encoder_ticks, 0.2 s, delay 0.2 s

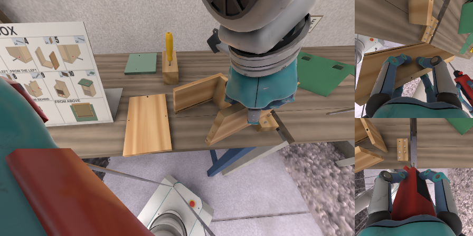R joints 44 56 -44 118 -117 77 -21, 457 -205 1112, 33 28 -90, -6 -95 -32, 34, tips 0 -25 122, 22 0 122, 0 23 122, -26 0 122. L joints 64 28 -83 124 34 -82 -53, 346 7 1049, 42 -27 -86, 89 33 33, 17, tips 0 14 122, 16 0 122, 0 -16 123, -16 0 122. Torso joints 642. Base. Head 35 55. Camera 134 41 1225, 47 33 -82, 57 -82 0
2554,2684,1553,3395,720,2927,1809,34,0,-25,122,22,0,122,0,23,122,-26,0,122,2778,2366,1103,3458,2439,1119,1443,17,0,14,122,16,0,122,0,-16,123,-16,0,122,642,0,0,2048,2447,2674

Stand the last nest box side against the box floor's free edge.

2555,2684,1554,3396,721,2929,1810,19,0,15,92,-24,1,74,-2,-25,72,24,1,70,2777,2368,1102,3459,2436,1122,1442,1,1,-14,101,-29,-3,65,1,29,62,28,-3,64,642,0,0,2048,2447,2674
